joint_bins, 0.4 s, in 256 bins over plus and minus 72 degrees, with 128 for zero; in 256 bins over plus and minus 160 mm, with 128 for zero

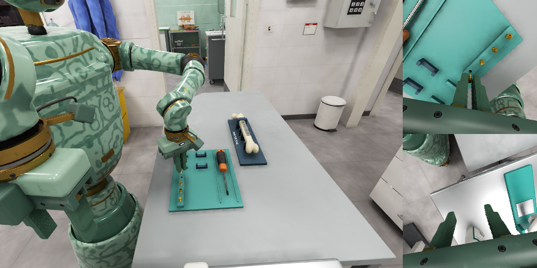R joints 122 67 -98 116 -118 123 -96, 410 -322 1101, 0 -1 -100, 98 21 0, 51. L joints 90 17 -96 103 112 -101 78, 416 21 909, 0 0 -100, -64 -76 0, 8. Torso joints 321. Base. Camera 634 -413 1345, -26 80 -54, 95 29 -3

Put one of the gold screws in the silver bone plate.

128 128 128 128 128 128 128 117 136 142 130 132 138 125 133 14 129 128 128 128
